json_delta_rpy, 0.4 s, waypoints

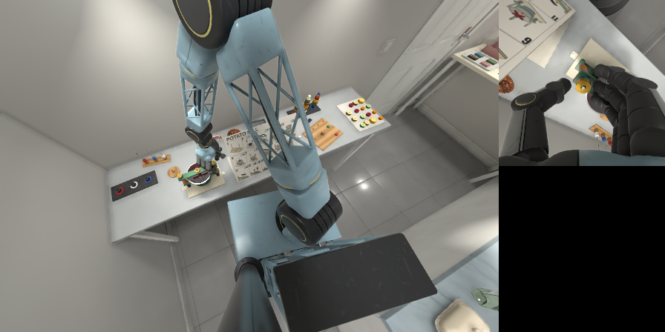R 467 286 181, 0 -1 -100, -70 72 0, 38, tips 0 -31 176, 30 29 178, 0 30 178, -30 29 178. Base. Camera 2 189 983, 44 -10 -89, -22 -97 0

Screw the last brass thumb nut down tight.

{"arm": {"position": {"x": 0.4, "y": 1.9, "z": 0.0}, "rotation": {"roll": 0.3, "pitch": -0.1, "yaw": 36.0}, "grip": 0.24, "thumb": {"thumb_x": 0.0, "thumb_y": -0.1, "thumb_z": -0.1}, "index": {"index_x": 0.0, "index_y": -0.9, "index_z": 0.0}, "middle": {"middle_x": 0.0, "middle_y": -0.4, "middle_z": 0.1}, "ring": {"ring_x": 0.0, "ring_y": 0.1, "ring_z": -0.1}}}
